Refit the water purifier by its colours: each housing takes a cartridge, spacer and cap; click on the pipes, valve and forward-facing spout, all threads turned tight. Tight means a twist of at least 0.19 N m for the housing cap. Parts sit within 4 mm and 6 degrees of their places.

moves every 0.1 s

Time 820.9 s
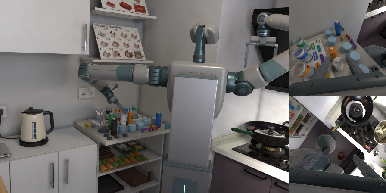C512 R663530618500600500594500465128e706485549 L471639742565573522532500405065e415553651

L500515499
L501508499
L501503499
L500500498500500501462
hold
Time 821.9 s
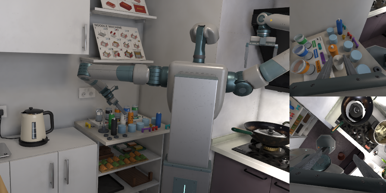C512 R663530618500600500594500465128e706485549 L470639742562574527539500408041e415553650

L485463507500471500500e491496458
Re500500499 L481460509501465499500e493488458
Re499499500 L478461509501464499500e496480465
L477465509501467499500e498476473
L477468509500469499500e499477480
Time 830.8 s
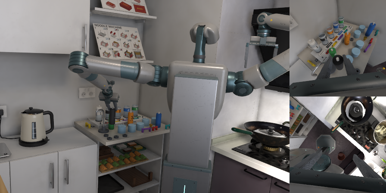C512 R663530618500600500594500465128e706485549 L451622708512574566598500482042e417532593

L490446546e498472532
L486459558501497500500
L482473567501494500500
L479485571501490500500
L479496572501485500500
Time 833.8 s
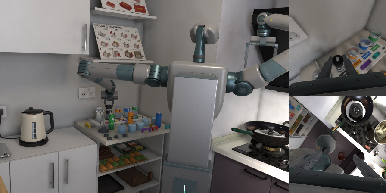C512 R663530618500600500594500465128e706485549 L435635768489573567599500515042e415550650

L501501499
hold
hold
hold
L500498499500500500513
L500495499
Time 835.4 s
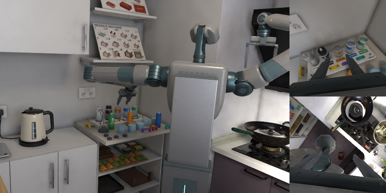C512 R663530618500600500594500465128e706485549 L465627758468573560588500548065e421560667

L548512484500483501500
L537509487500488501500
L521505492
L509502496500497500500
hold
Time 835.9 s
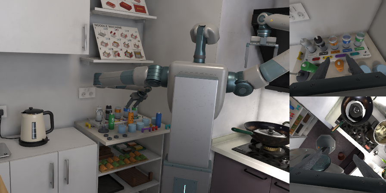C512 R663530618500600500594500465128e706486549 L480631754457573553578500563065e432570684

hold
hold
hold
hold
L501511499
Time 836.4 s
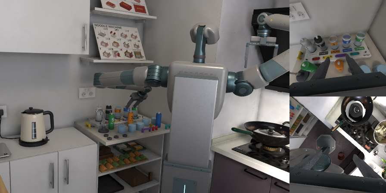C512 R663530618500600500594500465128e706486549 L480631754457573553578500563065e432570684

L502522498
L502528498
L501526499
L500519499
L500513499
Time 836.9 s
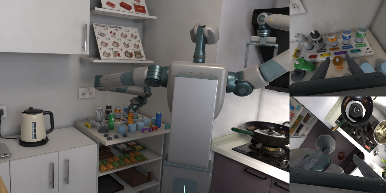C512 R663530618500600500594500465128e706486549 L480641754457573553578500563065e433575684

hold
L500502498500500500462
hold
L500499499
hold
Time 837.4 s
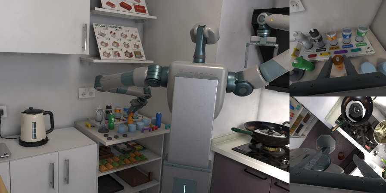C512 R663530618500600500594500465128e706486549 L480643753457573553578500563042e433575684

L500497500
L498486502
L495472505
L489456511
L483445517e492474496
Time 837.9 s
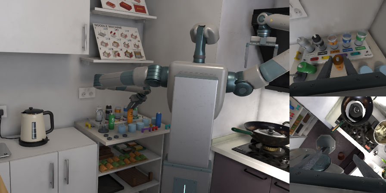C512 R663530618500600500594500465128e706486549 L478633756457573553578500563042e432572684

L475441523e490472493
L470442527e490472492
L465448529
L461455531
L459470533
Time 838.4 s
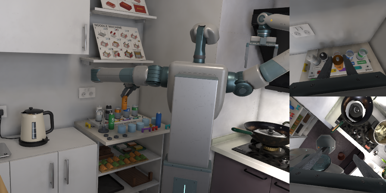C512 R663530618500600500594500465128e706486549 L464610769457574552578500563042e428561680

L460485535
L467498531
L475503524
L486503514
hold
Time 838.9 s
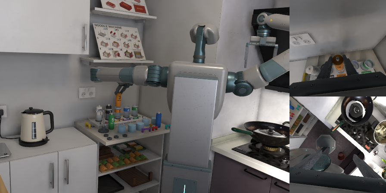C512 R663530618500600500594500465128e706486549 L451610781457573553578500563042e427560679

L500499500
hold
hold
hold
hold
L501502499
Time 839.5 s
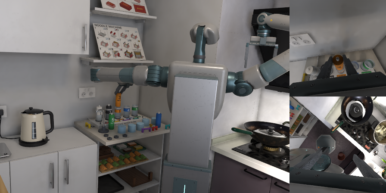C512 R663530618500600500594500465128e706486549 L451610781457573553578500563042e427560679

L502504499
L502507499
L501510498
L501518498
L500527498
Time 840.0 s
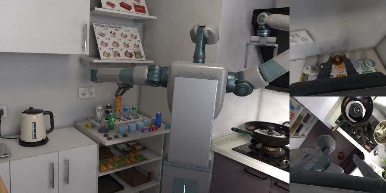C512 R663530618500600500594500465128e706486549 L452615781457573553578500563042e427561679

L500537499
L500542499
L501539499
L501533499e503507503
L501523498
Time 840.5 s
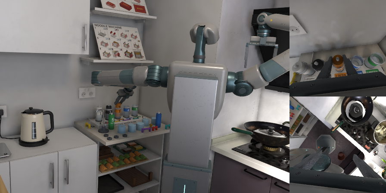C512 R663530618500600500594500465128e706486549 L452633781457573553578500563042e429566680

L500515498
hold
hold
hold
L501498499500500500513
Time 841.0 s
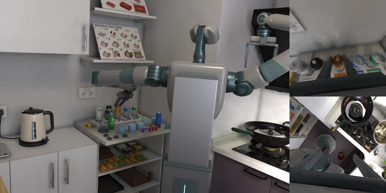C512 R663530618500600500594500465128e706486549 L452635781457573553578500563044e429567681

L501495499
L502483499
L505471498
L521467494500503500500
L540471490500505500500
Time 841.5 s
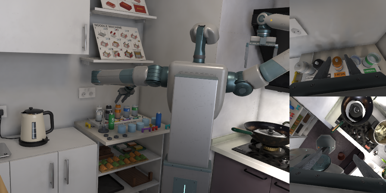C512 R663530618500600500594500465128e706486549 L456627780458573554579500561055e429565680

L560481485500507500500
L572488483500508500510
L577497481500508500500e523512529
L579503480500507500500e528515533
L579507480500507500500e534519536
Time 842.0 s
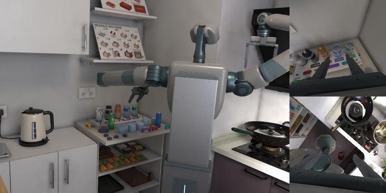C512 R663530618500600500594500465128e706485549 L488624772464573558585500552065e436569690

L579509480500508500500e537521536
L579511481500509500500e541522536
L578510481500510500500
L577510482500510500500
L572510483500510500500e547510533
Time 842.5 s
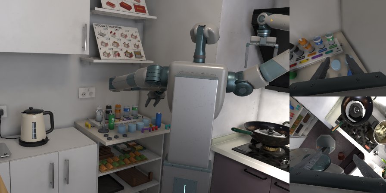C512 R663530618500600500594500465128e706485549 L519628765472573563591500541065e455578705

L559509486500508500500e541498530
L543505489500506500500e530489524
L525503493e519491515
L511501496499502499500
hold
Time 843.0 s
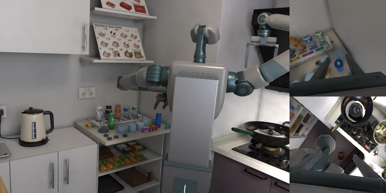C512 R664530618500600500594500465128e706486549 L537631760477573565594500533065e468577715

hold
hold
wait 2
L499499499
L498499500
hold
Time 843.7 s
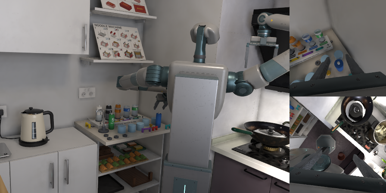C512 R663530618500600500594500465128e706486549 L537631761478573564595500533065e467576714

hold
hold
L500511498
L500522497
L500528496
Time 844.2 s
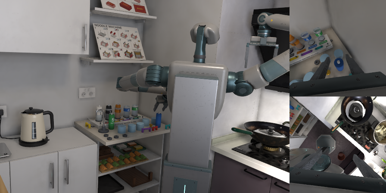C512 R663530618500600500594500465128e706486549 L537636760478573564594500533065e467578714

L500525498
L500519499
L500513499
hold
L500502499500500500462
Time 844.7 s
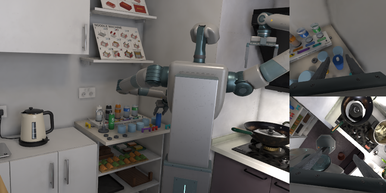C512 R663530618500600500594500465128e706486549 L537643760478573564594500533065e468583713

hold
hold
L499499499
L498497499
L495486500
L490472503e491482501
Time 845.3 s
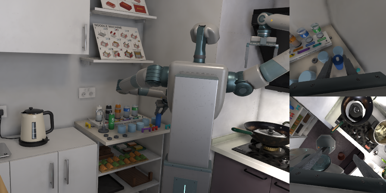C512 R663530618500600500594500465128e706486549 L537642760478573564595500533041e467583713

L478458507e479472496
L465451512e468466489
L453451517e460463481
L446454521
L442460525
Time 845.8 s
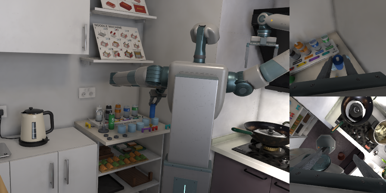C512 R663530618500600500594500465128e706486548 L521623766478574564595500533041e453568707

L440466528
L439472531
L438476532
L437481533e474484472
L437485534e477485474
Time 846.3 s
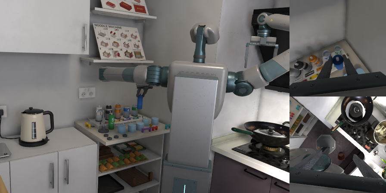C512 R663530618500600500594500465128e706486549 L495611781478574564595500533041e437559693

L439491532
L442496530
L453500524501500501500
L466501518
L481501509
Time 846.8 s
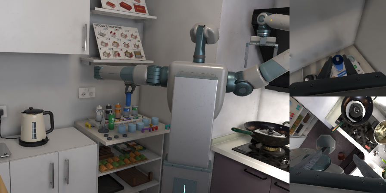C512 R663530618500600500594500465128e706486549 L473609793478574564595500533041e431557686

L493499503501500500500
hold
L501498499
hold
L501499499
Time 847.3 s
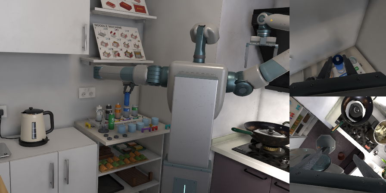C512 R663530618500600500594500465128e706486549 L469610795478573565595500533041e431557685

L502501498
L503504498
L503507498
L502510498
L501517498
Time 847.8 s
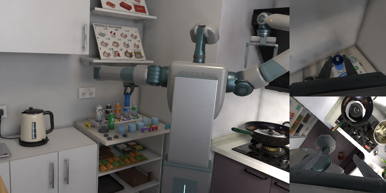C512 R663530618500600500594500465128e706486549 L470613795478573565595500533041e431558685

L500526498
L500536499
L500542499
L500540498e505511505
L500534498
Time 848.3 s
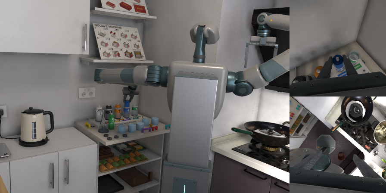C512 R663530618500600500594500465128e706486549 L470630795478573565594500533041e432563686

L501524498
L501516498
hold
hold
L500499499
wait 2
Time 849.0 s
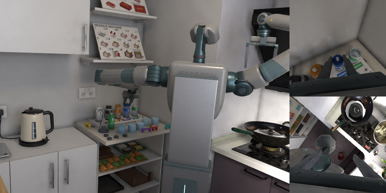C512 R663530618500600500594500465128e706486549 L470635795478573565595500533041e433565687

L501498499500500500514
L501495499
L501483498
L499471495500499500500
L494467483500497500500
